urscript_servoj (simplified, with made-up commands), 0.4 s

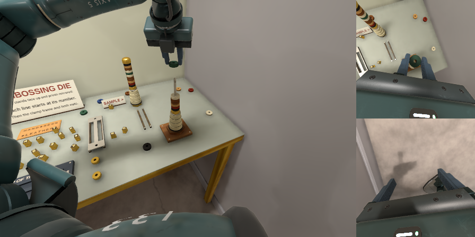R joints 2 20 -130 18 16 3 -123, -32 -372 320, -19 -5 -98, -81 58 13, 110. L joints 117 44 -92 103 -96 92 70, 520 206 1114, 50 11 -86, 22 -98 0, 30. Torso joints 341. Base. Head 21 42. Camera 107 30 1275, 69 27 -67, 36 -93 0
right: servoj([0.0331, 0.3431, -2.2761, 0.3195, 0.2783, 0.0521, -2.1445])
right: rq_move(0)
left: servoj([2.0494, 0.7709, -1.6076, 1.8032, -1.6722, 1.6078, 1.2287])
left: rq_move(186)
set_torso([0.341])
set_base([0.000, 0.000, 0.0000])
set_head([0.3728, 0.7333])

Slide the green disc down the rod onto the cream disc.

right: servoj([0.0356, 0.3470, -2.2717, 0.3285, 0.2767, 0.0477, -2.1478])
left: servoj([2.0331, 0.7849, -1.6197, 1.9000, -1.6812, 1.5982, 1.3143])
left: rq_move(209)
set_base([0.000, 0.000, -0.0001])
set_head([0.3721, 0.7309])
